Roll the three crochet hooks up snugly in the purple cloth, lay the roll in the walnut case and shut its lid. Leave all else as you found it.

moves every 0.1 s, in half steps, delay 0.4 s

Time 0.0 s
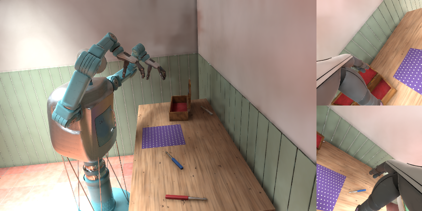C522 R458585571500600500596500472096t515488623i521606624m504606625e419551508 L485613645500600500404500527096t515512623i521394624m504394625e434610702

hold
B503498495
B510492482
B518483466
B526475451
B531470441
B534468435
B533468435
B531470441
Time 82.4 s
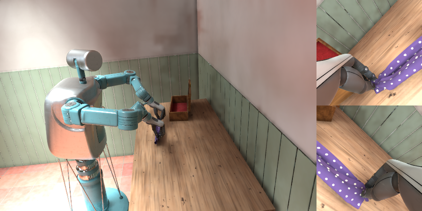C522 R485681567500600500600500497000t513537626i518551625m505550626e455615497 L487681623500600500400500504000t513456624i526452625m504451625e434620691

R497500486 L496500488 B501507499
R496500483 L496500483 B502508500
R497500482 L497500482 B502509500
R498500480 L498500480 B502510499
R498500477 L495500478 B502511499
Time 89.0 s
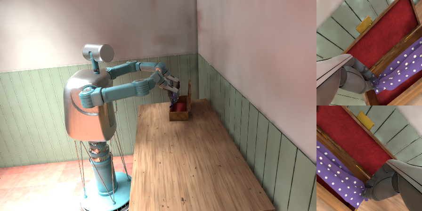C522 R514660652499600500599501490000t513537626i518551625m505550626e465608585 L520661708500600500401500510000t513456624i526452625m504451625e434613749

hold
hold
hold
hold
R500516500 L500518500500502500500
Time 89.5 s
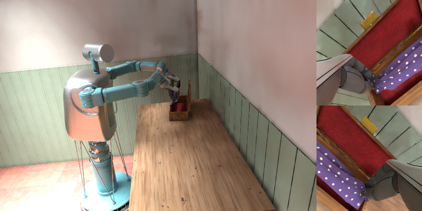C522 R515661655500600500599500489000t513537626i518551625m505550626e464611589 L521660711500600500401500510000t513456624i526452625m504451625e433613749

R500534500 L500536500
R500550500 L500550500
R500554500 L500552500
R500556500e496544502 L500556500
R500556500e495544504 L502556501
R504552500 L506552501
R510544499 L510544499
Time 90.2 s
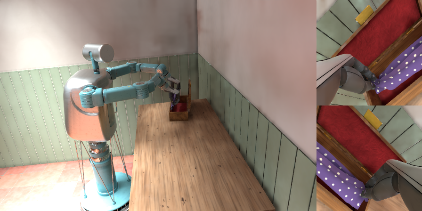C522 R515667655500600500599500489000t513537626i518551625m505550626e464614589 L521667711500600500401500511000t513456624i526452625m504451625e433616749

R517536496 L515536498
R521530497 L520530498
R520526498 L517526499
R513526498 L513524498
R510524499e493522507 L510524499500500500500
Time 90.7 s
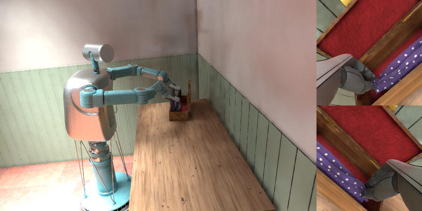C522 R516680655500600500599500490000t513537626i518551625m505550626e462623590 L522680711500600500401500511000t513456624i526452625m504451625e434621748

R508522498e493526507 L510524499
R506516499e494516506 L506516499
hold
L500500500
hold
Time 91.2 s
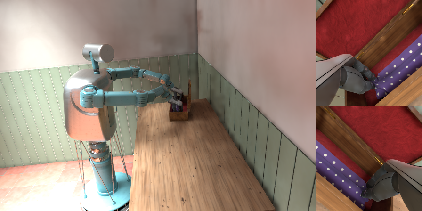C522 R520688655500600500599500489000t513537626i518551625m505550626e460628593 L526688711500600500401500511000t513456624i526452625m504451625e438625744

hold
hold
hold
hold
hold
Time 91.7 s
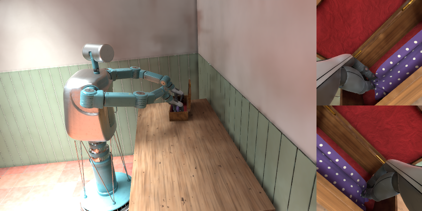C522 R521690654500600500599500490000t513537626i518551625m505550626e460630594 L527690711500600500401500511000t513456624i526452625m504451625e439625743

R500498500t503520493i501488495m499495497 L500498500t504487495i494509497m501504498
R500496500t503508497i502499499m499504499 L500496500t503499498i495500499m500495499
R500494500t502494499i502513502m499514500 L500494500t503513500i497487501m500487500
R500492500t502489499i503517501m500514500 L500490500t504518501i498484500m500485500
R497482501t501486499i502520500m500514500 L497480501t505519501i499481499m500487500
R493472500t500491500i501508499m500507500 L494470501t501510501i499489500m500493500
R490460501t500497500 L492462502t500503500i499496500
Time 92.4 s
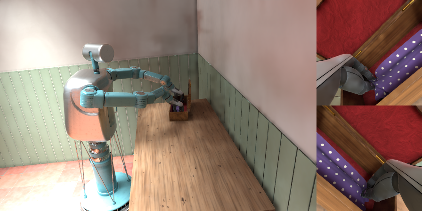C522 R521689654500600500599500489000t514538625i519552626m504552625e460630594 L527690711500600500401500511000t511456623i523450625m504447625e438625743

R492454502i500498499 L490456501e493476512
R493458500 L493458500i500501500e494476510
R493466500 L493466500
R497480501 L494480501
R499494502
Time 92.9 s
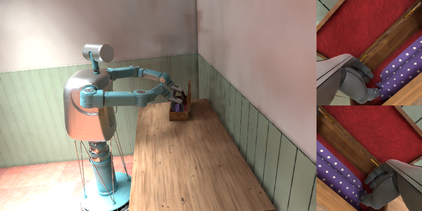C522 R520684655500600500599500490028t515526624i521569626m504567625e461627592 L526684711500600500401500511027t515475624i521432625m504433625e437623745

R500500500
hold
hold
R498502511500490500500t500505500i500495500m500494500 L497504489500512500500t500495500i500505500m500505500
R498506522500478500500t500511500i500490500m500489500 L495506478500524500500t500489500i500510500m500510500
R497508531500468500500t500503500i500499500m500499500 L492506471500530500500t500497500i500501500m500501500
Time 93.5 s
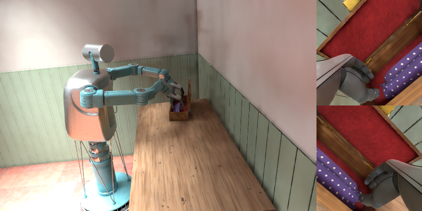C522 R519676655500600500599500490026t515526624i521567625m504567625e462624591 L524676711500600500401500511026t515474624i521433625m504433625e436619747

R498508534500464500500t500509498i499495499m500498499 L490506468500534500500t501492498i500504499m500502499
R497508536500464500500t500502500i500497500m500497500e497498508 L489508465500536500500t500498500i500503500m500503500
R497508536500464500500t500503500i500496500 L490510468500536500500i500504500m500504500
R497510531500466500500t500501501i500497501 L492512471500534500500t499499501i500503501m500504501
R500514526500470500500t500504499i500497499m500498499 L494514475500530500500t500497499i500502499m500501499
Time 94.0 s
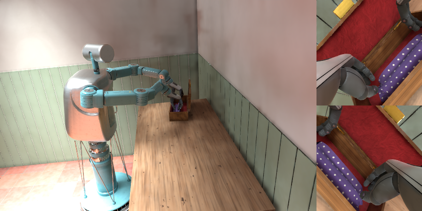C522 R518678660500600500600500507014t515533624i521562625m504561625e462625591 L523677706500600500404500528014t515467624i521438625m504438625e436620747

R506522518501480498500t500501500i500498500m500499500 L502522482498520499500t501490497i500506498m500503499
R510526506501492494500 L508528491499508494500t500499500i500502500m500501500
R517524499500500486500 L517524496498500487500t500495499i500504500m500502500
R520516498498500477500 L521516497497498479500t501492497i499506498m500504499
R520514498498500477500 L520514498498500477500t500503501i500498500m500500501
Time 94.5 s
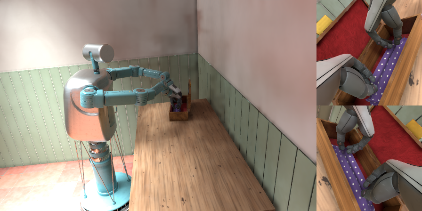C522 R518681668500600499593500536004t516538624i521557625m504557625e461626594 L521680699501600500416500555005t515463624i521443625m504442625e438622745

R518514497498500480500 L517514499499500478500m500499501e492508505
R515516498499500483500 L514514500497500482500e496506502
R512516500498500485500e492522502 L512514500498500485500i500499501m500499500
R506510499 L506512501
R504510498499502497500
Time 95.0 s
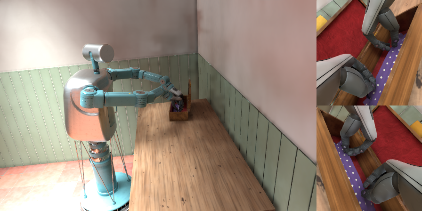C522 R523686668515599498592487538005t515537624i521556625m504557626e460629595 L526686697515599498418513556000t516459623i521445624m504445625e437626744

Rt500498501 L502508501500500500500t499502501
Rt500496502
Rt501494502
Rt501493502
Rt501492502 L500502500
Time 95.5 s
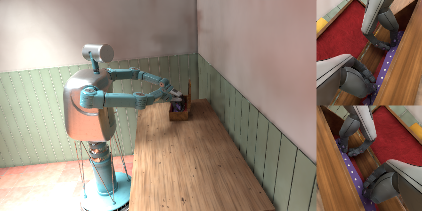C522 R525687667524597497590478537001t515540623i521556625m504557626e459632595 L528688697524597498420521556003t515462624i521443626m504443625e437628744

Rt501491502 Lt501503500
R497502501t501487502i500504500m500504500 L500496500t501506500i500497500m500497500
R493484500t501480502i500509500m500509500 L497480501t501513500i500491500m500491500
R491462499t501477501i500511500m500511500 L493458500t501521500i500486500m500486500
R490438501t500486500 L490440501t500519500i500483500m500483500
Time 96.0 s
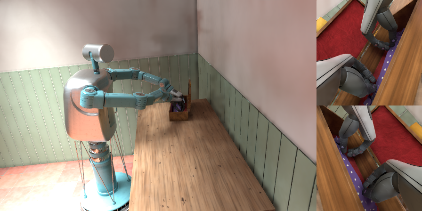C522 R526687667524597498590478537001t515541623i521556625m504557626e459632595 L529688697524597498420521556003t514462624i521443626m504443625e437628744

R481428500t500499499 L488430500t500511500i500487500m500487500
R465432492500500504500t500506499 L491424492499496502500
R446440481501502510500e518468457 L496418483500492504500
R424446471502504513500e517470450 L504406474500486507500
R407448463501504517500e515474446 L511396467499480509500
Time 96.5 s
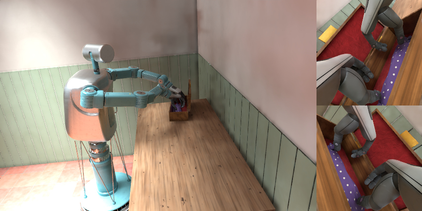C522 R523678668524597498590479537034t516518625i521567625m504567626e460629593 L527679697524597498420521556040t516482624i521428626m504428625e435625747

R399448461502504520500e510478450 L519392465501476510500
R399450461502504520500e508480458 L527392468500476512500
R403452463501504517500 L538394469497472512500
R415458466501502517500 L552406469496468514500
R434466473502502513500 L569426465496466514500e564444401
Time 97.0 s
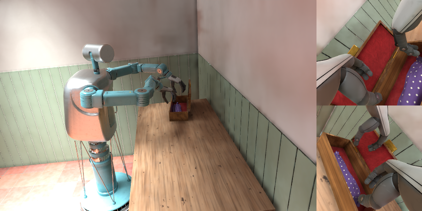C522 R507664662516599498592486535029t516524624i521568625m504568626e465622581 L527657693520598499414518548046t515484624i521423626m504423625e437616746

R457478482499502509500 L572456464496468514500
R478490493 L554494474496476510500
R493498500 L532528487500488504500
L514544497
L503540499501498498500
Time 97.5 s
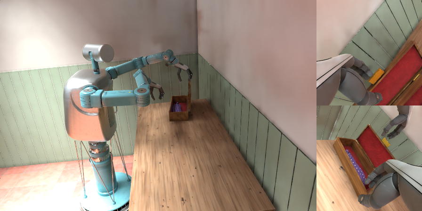C522 R483652653502600500595498532029t516524624i521568625m504568626e466618572 L540630683506600500402506519046t515484624i521423626m504423625e452602728

L497524501
L499508502
hold
hold
hold
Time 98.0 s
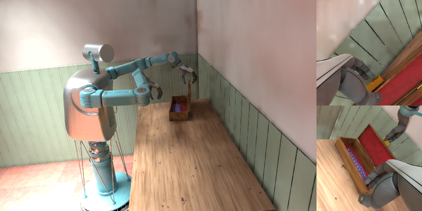C522 R481651652500600500595500532029t516524624i521568625m504568626e466617573 L546637680502600500401502511046t515484624i521423626m504423625e457602717

hold
hold
R499500502
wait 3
L498500499t500495500i500504500m500504500
L494502501499500497500t500494500i500505500m500505500
L486502503499500494500i500506500m500505500
L476504504498500492500t500499500i500501500m500501500
L465504504500500488500t500496499i500503499m500501499
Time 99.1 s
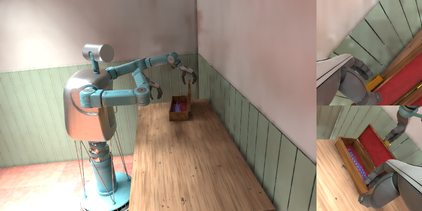C522 R481651652500600500595500532029t516524624i521568625m504568626e466617573 L546637680503600500401503511046t515484624i521423626m504423625e457603718

L455508505498500487500t500491498i500507498m500503499e470504556
L450510504498500487500t501485497i500511498m500505499
L449514506498500487500
L449518506498500485500t500491498i500507499m500504499
L452520505497500482500t499510503i500492502m500498501
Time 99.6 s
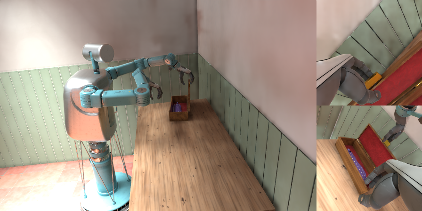C522 R481651652500600500595500532029t516524624i521568625m504568626e466617573 L541638681509600500401509510036t516479624i521428625m504427625e454604725

L452522505497502482500i500489502
L455526505497502482500i500488502
L455528505498500480500
L457532504498500480500i500501500
L459536505498500480500
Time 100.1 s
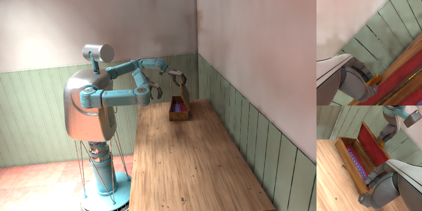C522 R481651652500600500595500532029t516524624i521568625m504568626e466617573 L528641682524597498403524510016t516465622i521437624m504432624e444608740

L460542503497500479500i500504499
L463544503498500477500e466532521
L465546504498500477500i500501500
L469548504498500477500
L474550505497500475500
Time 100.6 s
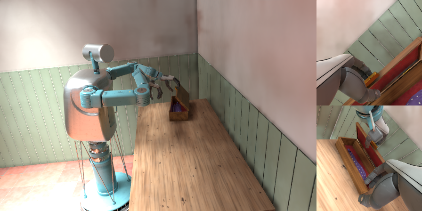C522 R481651652500600500595500532029t516524624i521568625m504568626e466617573 L517649684541591496410542510033t515477625i521428626m504429625e434616749

L479550503498500473500
L480548502498500473500
L487538502499500478500
L493528500498500485500
L496520500499500490500t500500499
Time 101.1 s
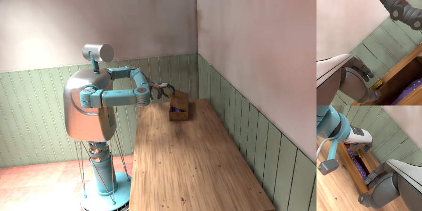C522 R481651652500600500595500532029t516524624i521568625m504568626e466617573 L509661684560580494421560508032t515477625i521430626m504429625e425626753

L496514500500502493500
L497508501500500496500
L500506500500500496500
L500506500499500497500
L500506500499500497500t500499500
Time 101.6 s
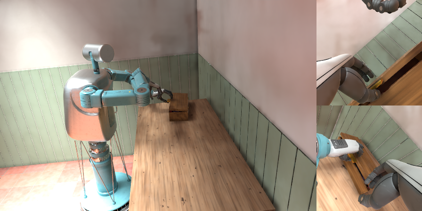C522 R481651652500600500595500532029t516524624i521568625m504568626e466617573 L506670685573568492432573507033t515477625i521430626m504429625e421635752

L500504500e506498499
L500504500499500497500
L500502500
L500504500
L500504500
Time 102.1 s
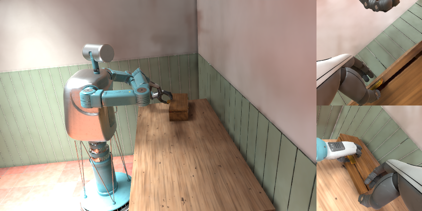C522 R481651652500600500595500532029t516524624i521568625m504568626e466617573 L506672685575565492435576507033t515477624i521430626m504429625e421637752

L500506500
hold
Lt499499501
hold
hold
